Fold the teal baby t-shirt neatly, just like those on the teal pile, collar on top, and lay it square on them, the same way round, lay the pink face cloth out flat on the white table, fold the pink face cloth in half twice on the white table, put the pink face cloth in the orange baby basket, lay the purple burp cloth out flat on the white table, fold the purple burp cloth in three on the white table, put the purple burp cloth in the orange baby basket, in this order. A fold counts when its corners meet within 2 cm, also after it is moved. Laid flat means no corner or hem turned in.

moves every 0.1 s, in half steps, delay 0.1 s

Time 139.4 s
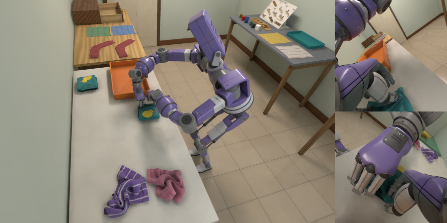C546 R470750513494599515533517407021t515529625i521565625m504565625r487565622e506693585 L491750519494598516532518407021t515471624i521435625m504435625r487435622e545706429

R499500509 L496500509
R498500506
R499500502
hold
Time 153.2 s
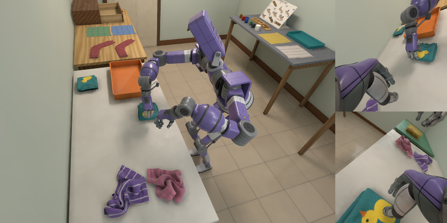C546 R487741480497599515520515403035t515522625i521572625m504572625r487572622e501689567 L513702421500600500591500459021t515471624i521435625m504435625r487435622e602676390

R501512503
R501514503
R501518503500498500500
R501520503
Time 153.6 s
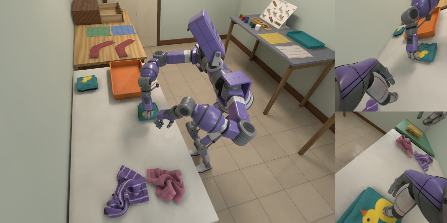C546 R487743481497599515520515403035t515522625i521572625m504572625r487572622e501690567 L513702421500600500591500459021t515471624i521435625m504435625r487435622e602676390

R501522503
R500522500
R500522500
R500520500
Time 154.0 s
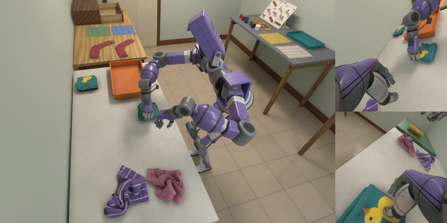C546 R487748481497599515520515403035t515522625i521572625m504572625r487572622e502692567 L513702421500600500591500459021t515471624i521435625m504435625r487435622e602676390

R500518500
R500516500
R500514500
R500510500
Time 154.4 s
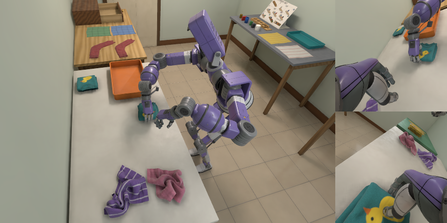C546 R487751481497599515521515403035t515522625i521572625m504572625r487572622e502694567 L513702421500600500591500459021t515471624i521435625m504435625r487435622e602676390

hold
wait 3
R500502500
hold
R500504500
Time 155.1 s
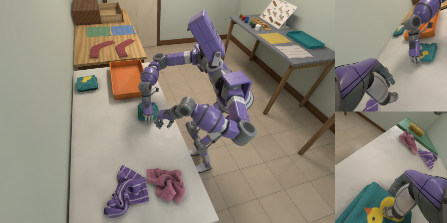C546 R487753481497599515521515403035t515522625i521572625m504572625r487572622e502695567 L513702421500600500591500459021t515471624i521435625m504435625r487435622e602676390

R500504500
R499504502t500500499
R499504502
R499504502
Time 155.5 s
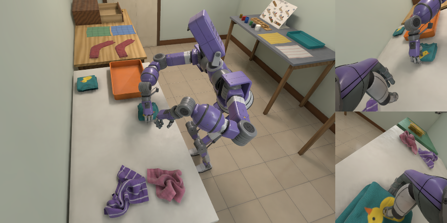C546 R487753481497599515521515403035t515521624i521572625m504572625r487572622e502695567 L513702421500600500591500459021t515471624i521435625m504435625r487435622e602676390

R500504500
hold
Rt500500501
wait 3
Rt500506500i500496500m500495500r500495500
hold
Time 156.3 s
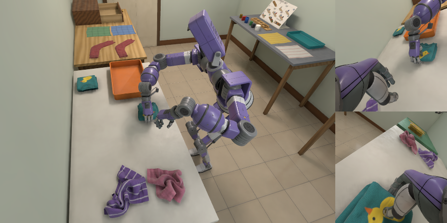C546 R487753481497599515520515403035t515521625i521572625m504572625r487572622e503695567 L513702421500600500591500459021t515471624i521435625m504435625r487435622e602676390

Ri500495500m500495500r500495500
R500504500t500506500i500495500m500494500r500495500
R500506500t500506500r500495500
Rt500507499i500495500m500494499r500495500
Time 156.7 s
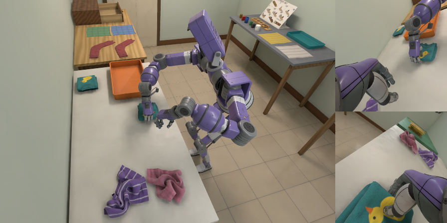C546 R487754481497599515520515403026t515524625i521566625m504565626r487565622e503695567 L513702421500600500591500459021t515471624i521435625m504435625r487435622e602676390

Rt500503499i500495500m500494500r500495500
Ri500495500m500495500r500494500
Ri500495500m500495500r500494500
Ri500495500m500494500r501494500
